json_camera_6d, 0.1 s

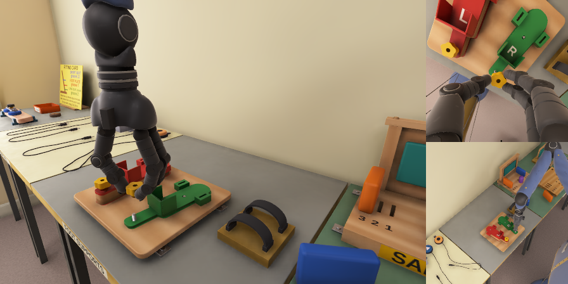R -150 79 446, 1 94 34, 98 6 -19, 22, tips 0 -23 176, 15 23 178, -15 21 178. Camera 1112, 0 -94 -34
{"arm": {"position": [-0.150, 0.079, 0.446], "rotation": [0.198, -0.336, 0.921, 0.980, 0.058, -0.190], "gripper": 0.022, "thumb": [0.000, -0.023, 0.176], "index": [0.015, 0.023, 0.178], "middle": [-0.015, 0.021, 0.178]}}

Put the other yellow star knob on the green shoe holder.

{"arm": {"position": [-0.158, 0.096, 0.450], "rotation": [0.182, -0.337, 0.924, 0.983, 0.058, -0.172], "gripper": 0.008, "thumb": [0.000, -0.012, 0.173], "index": [0.015, 0.014, 0.175], "middle": [-0.015, 0.012, 0.175]}}
